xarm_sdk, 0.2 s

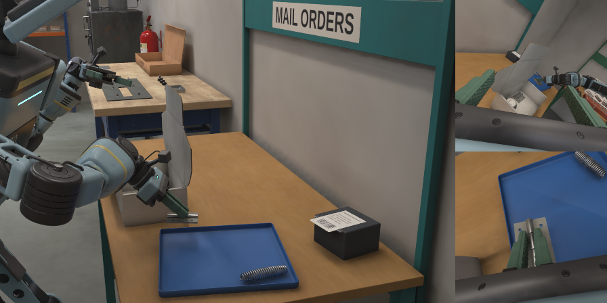R 545 -114 889, 71 1 -71, 1 -100 0, 11. L 288 413 1131, 72 -69 -7, -64 -70 32, 110. Base. Camera 652 -1312 1421, 0 95 -30, 100 -1 -1
right.set_servo_cartesian([545.2, -114.2, 888.5, -179.9, -45.1, 0.6])
right.set_gripper_position(84)
left.set_servo_cartesian([287.6, 413.1, 1130.7, 102.1, -71.1, 34.7])
left.set_gripper_position(850)
base.move(0.0, 0.0, 0.0)

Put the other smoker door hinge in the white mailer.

right.set_servo_cartesian([526.9, -99.9, 935.0, -180.6, -41.7, 7.6])
right.set_gripper_position(3)
left.set_servo_cartesian([287.5, 413.4, 1130.4, 102.2, -71.1, 34.6])
